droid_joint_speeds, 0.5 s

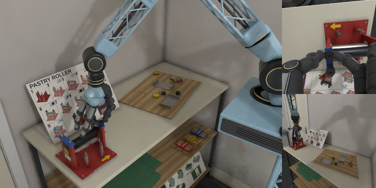R joints -17 42 24 100 -23 43 -24, 621 386 1018, -1 0 -100, 23 97 0, 20, tips 0 -23 175, 30 103 174, 0 20 177, -30 96 176. Torso joints 615. Camera -66 1014 1707, 51 -68 -52, -80 -60 -1

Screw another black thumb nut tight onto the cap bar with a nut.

[-0.32, -0.07, -0.44, 0.00, 0.44, -0.07, 1.55, 0.96, 0.000, 0.000, 0.000, 0.000, 0.000, 0.000, 0.000, 0.000, 0.000, 0.000, 0.000, 0.000, -0.001]
